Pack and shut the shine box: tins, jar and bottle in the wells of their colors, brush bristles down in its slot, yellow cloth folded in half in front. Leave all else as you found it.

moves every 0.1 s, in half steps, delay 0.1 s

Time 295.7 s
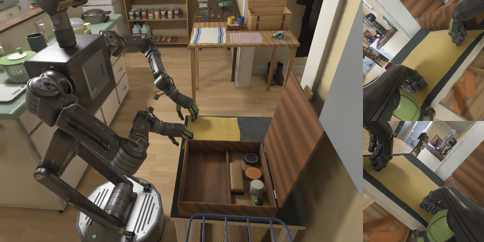C537 R493689459534594501594466503046t515516625i521577625m504578625r488578622l472580609e455633383 L498687500516598491413518546045t515483624i521423625m504423625r488422621l472420609e446619585

Rm499500501
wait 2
R489504498m500500501 L486504500
R477504499 L474504501
R471504500 L467504501m501502501
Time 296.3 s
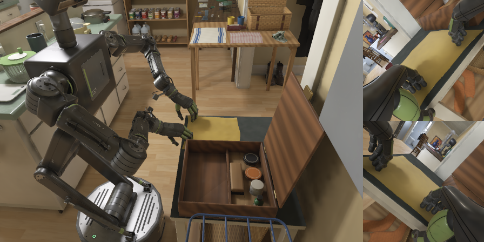C537 R493689459535594501594465503048t515516625i521578625m504580626r488578622l472580609e454634383 L497687500516598491413519546048t515483624i521422626m503420625r488422621l472420609e445619585

R467504501m500495500 L464504500501500502500
R465502502m500493500 L464504500m501507500
R465502502m500491499e499506506 L465504502i501502500m501509499
R468504503m500490498 L465506502m501510498
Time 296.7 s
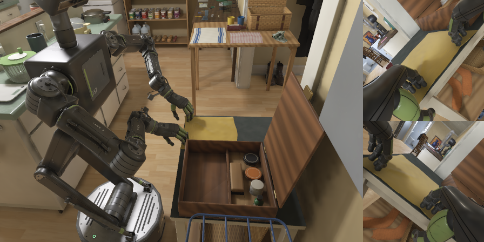C537 R487689460535594501594465503050t515516625i521578625m503583627r488578622l472580609e453636383 L491687501517598491413519546049t515484624i521422626m504417627r488422621l472420609e443619586

R471504503m501489498 L468506503i500501500m501510498
R478504500m501488498 L476504500m501511498
Rm501488498 L486504500
Rm501488497 Lm500509498
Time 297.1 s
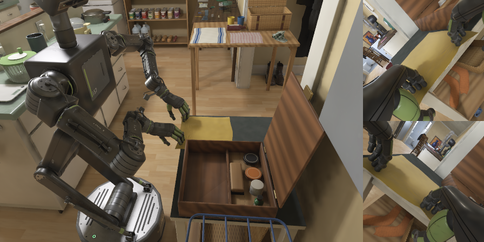C537 R483689460535594501594465503049t515516625i521578625m504581626r488578622l472580609e453637384 L487687501517598491413519546046t515484624i521422626m505422625r488422621l472420609e441618587

Rm500487497
Rm500487497 Lm500505499
Lm500498501
Lm500496501
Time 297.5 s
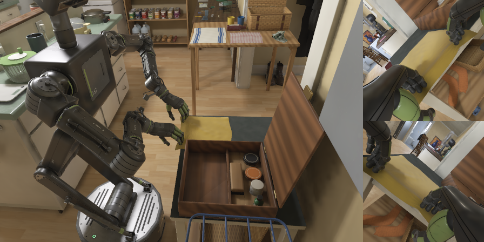C537 R483690460535594501594465503045t515516625i521577625m504573624r488578622l472580609e453637384 L486688501516598491413518546042t515484624i521423626m505429624r488422621l472420609e441618587

Rm500504501 Lm500495501
R499498498m500508502 Lm499495501
Rm500508502 Lm499494501
hold
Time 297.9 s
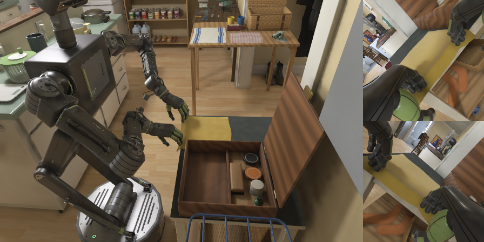C537 R482690460534594501594466503045t515516625i521577625m504575625r488578622l472580609e452637384 L486688501515598491413518546043t515484624i521423626m504427624r488421621l472420609e441618587

R500498500500500493500 L503500501496498491500m499493502
R503498498500500483500t500506500i500495500m500495500r500495500l500495500 L504502502491496480500
R511500498500498478500 L501506502489496474500m500493502r499501500
R522502497501498480500t500506500i500495500m500495500r500495500l500495500 L501508502488496472500t500495500i500505500m500501502r500505500l500506500
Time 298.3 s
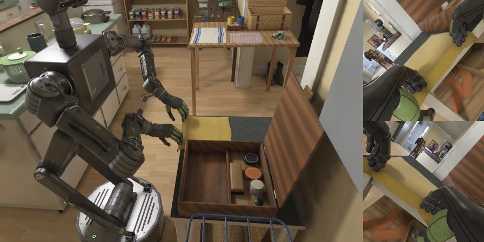C537 R483690460542591501591458504041t515518625i521575625m504574625r488576622l472577609e452638384 L487688501525596487414528543044t515483624i521423626m504426625r488422621l472420609e439619588

R529502497501500487500t500505500i500495500m500496500r500495500l500495500e505494504 L511510498486496473500i500506500m500503501
R534500496t500505500i500497501m500497501r500496500l500495500 L524508496487498475500t500495500i500506500m500504500r500505500l500506500
R535500495t500505500i500499501m500499502r500496501l500495500 L531506496491498484500t500496500i500506500m500504500r500505500l500506500
R533502495t500506500i500501502m500500503r500496501l500495500 L537504497t500496500i500506500m499502502r500505500l500506500
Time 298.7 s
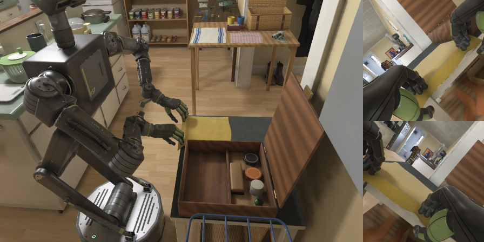C537 R487689460549587502587451504020t515525625i521559623m504560622r488567621l472571609e452638385 L489689500543588479421548538031t515478624i521430625m505435623r487428621l472427609e435624587

R523504494t500506500i500503503m500501504r500496500l500495500 L535502498t500496500i500504500m499499503r500505500l500505500
R515504494t500506499i501505503m500502504r499495500l500495500 L530504499t500496500i500503501m499498504r500505500l500505500
R509506496t500506499i501504503m499502504r499495500l500494500 Lt500495500i500505500m500499503r500505500l500505500
R507506495t500506500i501504504m499502504r500496500l500494500 L504504499t500495500i500505500m500498504r500505500l500505500
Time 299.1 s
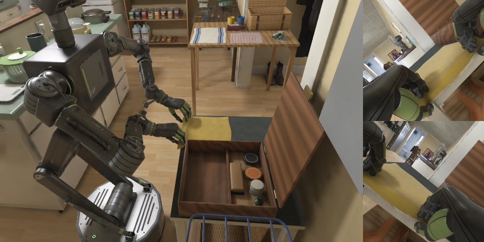C537 R489688460549587502587451504005t515532624i521551622m505552621r487561621l472565609e453637385 L494688499544587478421549537018t515474624i521437626m504444621r487434622l472434609e436625586

R502506496i500504503m499502504r500495500l501494500 L500504500t500495500i500506500m500498504r500505500l500504500
R502506496t500505500i500502502m500500503r500495500l501494500 L499506498t500495500i500506500m500499504r500505500l500504500
R501506497t500507499i500500501m500499502r500495500l500494500 L496506498501500502500t500495500i500507500m500500503r500505500l500504500
R498504497t500508499m500504502r500495500l500495500 L496504498t500495500i500508499m500501502r500505500l500504500
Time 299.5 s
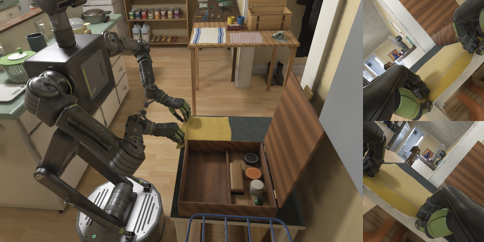C537 R489688460549587502587451504001t515535625i521551624m504551623r487555622l473557609e453637385 L494687499545587479422550537009t515468624i521442627m504446623r487441622l472439609e436625586

R496504498t500503499i500498500r500495500l500495500 L493506497t500495500i500509498m500502501r500505500l500504500
R496504498i500497500m500503501r500495500l500495500 L492504496t500495500i499505498m500503501r500505500l500504500
R494502499i500496500r500496500 L491504497t500495500m500504501r500505500l501504500
R493500497i500496499 L489504495t500495500m500505500r500505500l501505500
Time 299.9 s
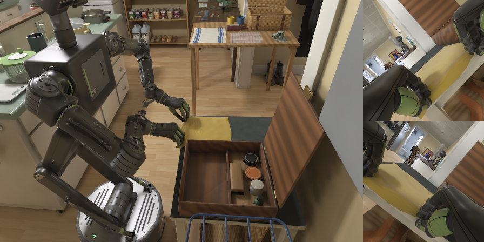C537 R489688460549587502587451504001t515537625i521551626m504554625r487549622l472550610e453637385 L494687499545587479422550537000t515462625i521447626m504447626r487447622l472444609e436625586

R494500499t500508498i500497499m500499500 L489504495t500494500m500500499r500505500l500505500
Rt501515496i500495498m500497499 L488504493t500494500r500504500l500504500
Rt502521493i499493497m500495498 L489504495t500494499l500503500
Ri499492497m500494498 Lt500495498i500503499m500505499
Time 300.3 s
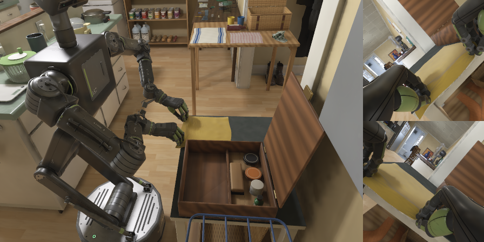C537 R488688460549587502587451504000t515539624i521549625m504555625r487548622l472549609e453638385 L492687499545587479421549537000t515457625i521447626m504445626r487452622l472450609e436625586

Rt503518493i499491497 Lt501489495i500507497m500506498
Lt502484492i499510496m500508497
Rm501496498
Lt503486494
hold
R499496498 L496500501
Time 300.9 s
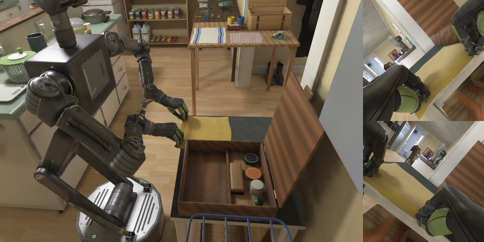C537 R488688460548588502587452504000t514542624i522549625m504553625r487547622l472549609e453638385 L492687499545587479421549537000t513453623i520446626m503446626r487453622l472451609e436625586

R499490498 L496494501
R499478498e509488499 L494482499
R499466498t503516494e512482497 L498466497
R506454498e513478494 L508454497
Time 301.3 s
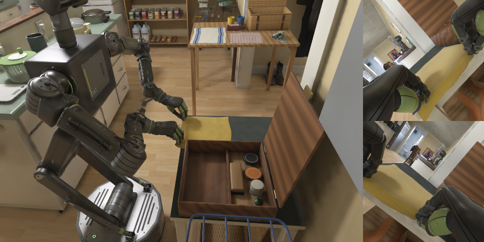C537 R488685460548588502587452504000t514542624i522549625m504553625r487547622l472549609e453636385 L492684499544587479421549537000t514453623i520446626m503448625r487453622l472451609e436624587

R515446497e514474493 L515446497
R511464498m500495498 L512462497
R503486498 Lr500496500l500496500
Rt503516494
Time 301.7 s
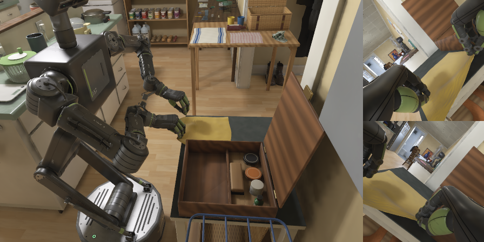C537 R491677460548588502588452504000t514543624i522549625m504553625r487547622l472549609e456632383 L494676498544587479421549537000t514453623i520446626m503448625r487453622l472451609e437620588

Lt503489496i500509497m501504498
Lt502498499i501504499m501502499
Lt501500499i500502499m501501499
Rt503516494i498490496 Lt501500499i500502499
L496500498t500506501i500496501m500495501r500494501l499494501
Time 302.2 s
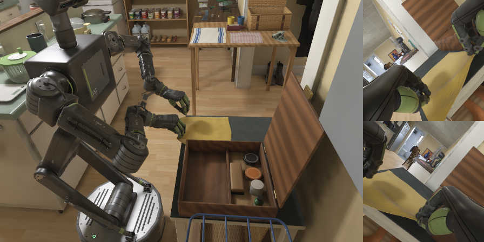C537 R491677460548588502588452504000t514543624i522549625m504553625r487547622l472549609e456632383 L494676499544587479421549537000t514456623i522447626m504448625r487449622l472447609e437620588

L493502497499500498500t500519502i501483502m499482502r500486501l497483502
L491504497499500496500t501527501i500472501m500476501r500475501l499477501
L491504497499500496500t500525500i499481499m500478499r500476499l501481500
L491504497498500497500t500515499i499488498l501488499
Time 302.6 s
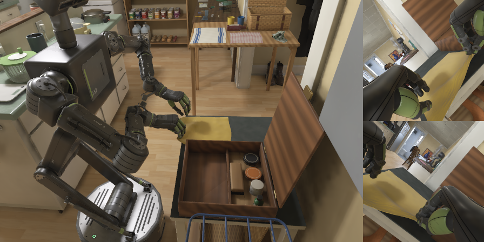C537 R491677460548588502588452504000t513543624i521549625m504553625r487547622l472549609e456632383 L494677498545587479422550537026t514472625i522431627m504432627r487435623l470431611e436621588

L492502496498500497500t500506500i499497499l502492499
L492502496499500496500
L491504497499500496500
L491504497498500497500e502500499
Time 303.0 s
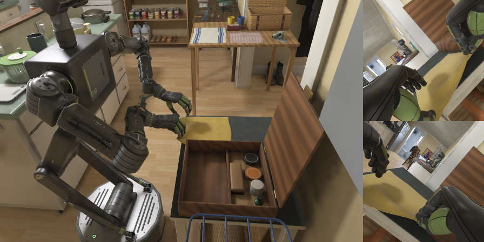C537 R491677460548588502588452504000t513543624i521549625m504553625r487547622l472549609e456632383 L492678498548585478423552537052t514487625i521420626m504420625r487419622l472418610e435622588

L492502496
L495502496499500498500
L493506497501500497500
L493506497499500496500
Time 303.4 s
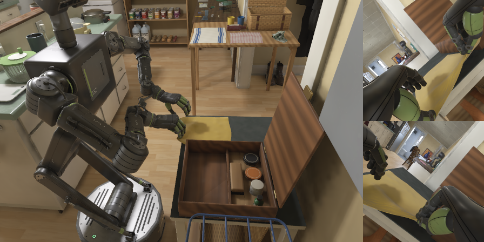C537 R491677460548588502588452504000t513543624i521549625m504553625r487547622l472549609e456632383 L491679497549584477424554536052t515487625i521420626m504420625r487419622l473417610e436623588

L494504499
L493506497499500498500
L493512497499500498500
L498526497
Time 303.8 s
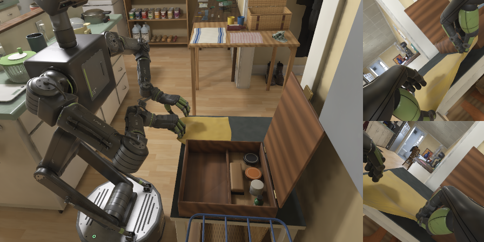C537 R491677460548588502588452504000t513543624i521549625m504553625r487547622l472549609e456632383 L490681497551583476425556535052t515487625i521420626m504420625r487419622l473417610e435624587

L502540496501500497500
L512540497
L522528497
L529510497
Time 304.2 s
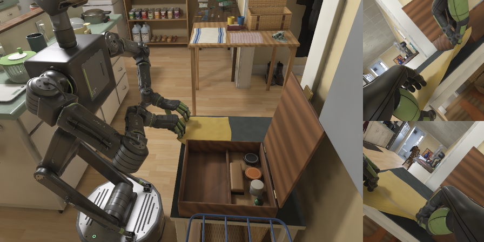C537 R491677460548588502588452504000t513543624i521549625m504553625r487547622l472549609e456632383 L491688497552582476426557535052t515487625i521420626m504420625r487419622l473417610e435629585

L529496497
L519480496
L506470498t500493500i500505500m500505500r500505500l500503500
L497474499
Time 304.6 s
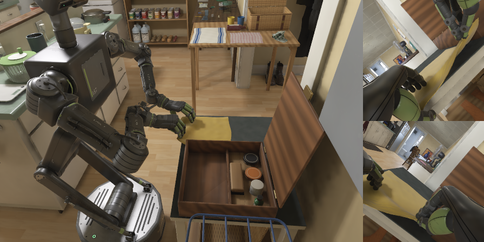C537 R491677460548588502588452504000t513543624i521549625m504553625r487547622l472549609e456632383 L497688496552582476426557535052t515487625i521420626m504420625r487419622l473417610e437630584

L493484500t500493500i500505500m500505500r500505500l500503500
L493490500t500495500i500506500m500505500r500505500l500503500
L493492500t500495500i500506500m500505500r500505500
L494494502t500495500i500506500m500505500r500505500l500503500
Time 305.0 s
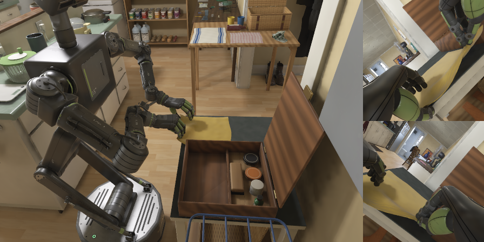C537 R491677460548588502588452504000t513543624i521549625m504553625r487547622l472549609e456632383 L497685496552582476426557535037t515479625i521426626m504426625r487425622l473421610e437628585

L494494502t500495500i501506500m500505500r500505500l500503500
L494494502t500495500i501506500m500505500r500505500
L493496500t500494500i500506500m500505500r500505500l500503500
L493498500t500494500i500506500m500505500r500505500l500503500
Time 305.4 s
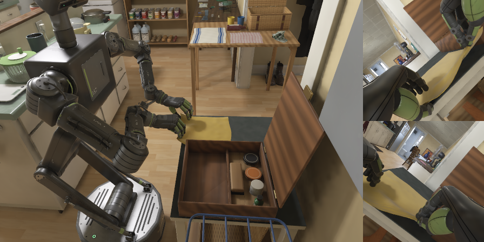C537 R491677460548588502588452504000t513543624i521549625m504553625r487547622l472549609e456632383 L496684497552582476426557535024t515473625i521434626m504433625r487432622l473425610e436627586

L493500500t500495500i500507500m500505500r500505500l500503500
Lt500494500i500507500m500505500r500506500l500503500
L496500501t500494500i500507500m500505500r500506500l500504500
L494502502t500494499i500507499m500505500r500506500l500505500
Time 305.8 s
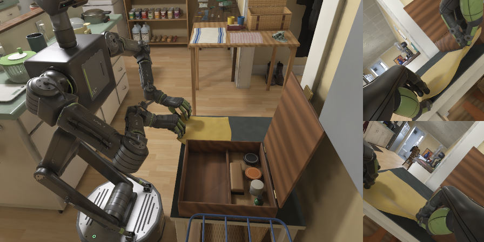C537 R491677460548588502588452504000t513543624i521549625m504553625r487547622l472549609e456632383 L495684497552582476426557535010t515466625i521442626m504439625r487438622l473428610e436627586

L493502500t500494499i500507499m500505500r500506500l500505500
L493502500t500495500i500506499m500505500r500506500l500506500
L493502500i500506499m500505500r500506500l500506500
L494502502t500493500m500505500r500506500l500506499
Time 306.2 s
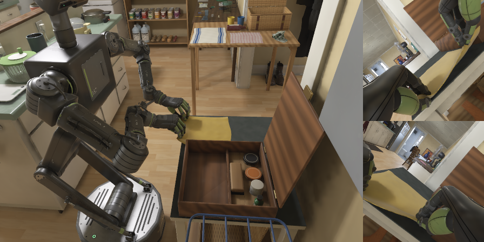C537 R491677460548588502588452504000t513543624i521549625m504553625r487547622l472549609e456632383 L494685498552582476426557535000t515461625i522448626m504445626r487446622l472435610e435627586

L494500502t500492499m500506500r500505499l500506499
L493500500t500496498i499502499m500504499l500507500
L493502500t501488496i498508497m500505498l500510500
Lt502480494i498512496m501506497
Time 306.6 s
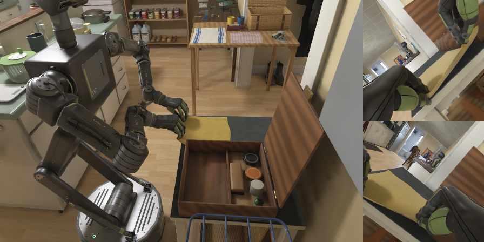C537 R491677460548588502588452504000t513543624i521549625m504553625r487547622l472549609e456632383 L493686498552582476426557535000t514461626i522448626m504449627r487452621l472443609e434627586

Lt503475492i498514495m501507497
Ll501502500
hold
hold
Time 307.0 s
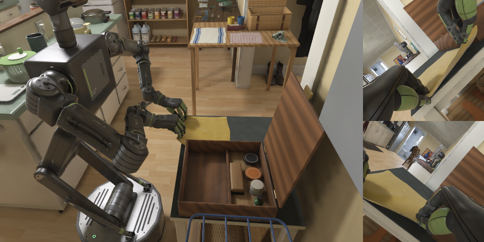C537 R491677460548588502588452504000t513543624i521549625m504553625r487547622l472549609e456632383 L492686498552582476426557535000t515459626i521449626m504449627r487452621l472451609e434627586

L499494498
L499488498
L499478498
L500464500
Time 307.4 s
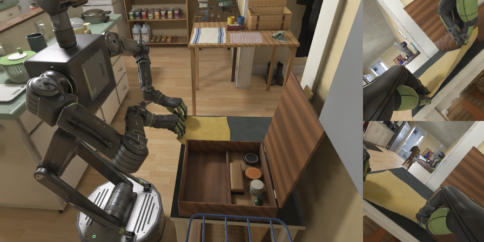C537 R491677460548588502588452504000t513543624i521549625m504553625r487547622l472549609e456632383 L492684498552582476426557535000t514459626i521449626m504449627r487452621l473451609e434626586

L509452499
L515448497e513472508
L509464496
hold
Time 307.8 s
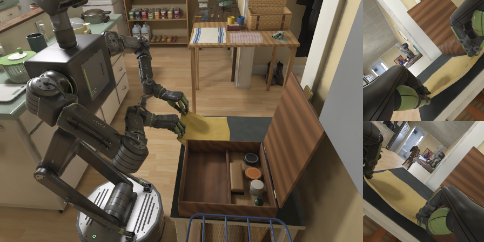C537 R491677460548588502588452504000t513543624i521549625m504553625r487547622l472549609e456632383 L495675498552582476426557535000t514459626i521449626m504449627r487452621l473451609e436622588

hold
hold
hold
R508470497499494506500 L511472498505500507500
R519442496495488511500 L521442495510500515500
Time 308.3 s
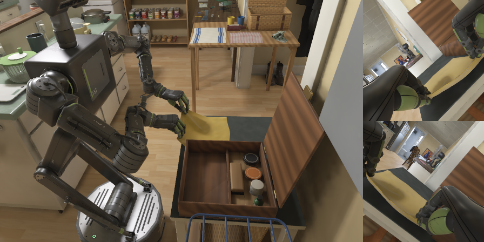C537 R491676460547588502588453504000t513543624i521549625m504553625r487547622l472549609e456632383 L495674498551583476425556536000t514459626i521449626m504449627r487452621l473451609e436621588

R527426496491486516500e524432479 L527422494515500521500
R529420497492486520500e524422481 L529418492516500523500
R532412497492486520500e520420479 L533414492516500523500
R535406495492484520500e515418483 L536410490517502525500
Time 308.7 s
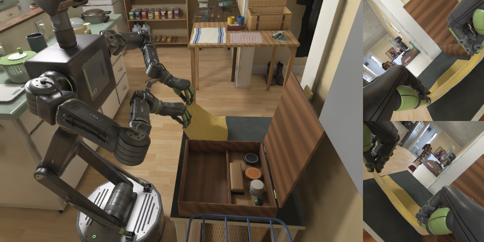C537 R497660459536593501592465516000t513543624i521549625m504553625r487547622l472549609e460619379 L501658498538591486418541541000t514459626i521449626m504449627r487453621l473451609e442613589

R539408493494486519500e510420483 L538408488514502524500
R543408492494488516500e507428488 L541408489512502521500
R548410492496490515500e505436497 L547412487510502518500
R551414489499492513500e503438498 L551416487506502515500
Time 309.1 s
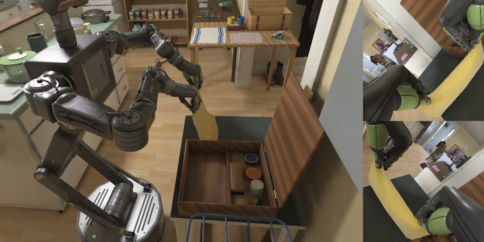C537 R506641458523597499594478527000t513544624i521549625m504553625r487547622l472549609e463602376 L511639496523597495414522546000t514459626i521449626m504449627r487453621l473451609e453607584

R555418489500494510500 L553418486503502512500
R557420488500496507500 L556420486501502509500
R558422485500496507500 L558422485500502507500
R558424482500498507500 L558424482502502506500
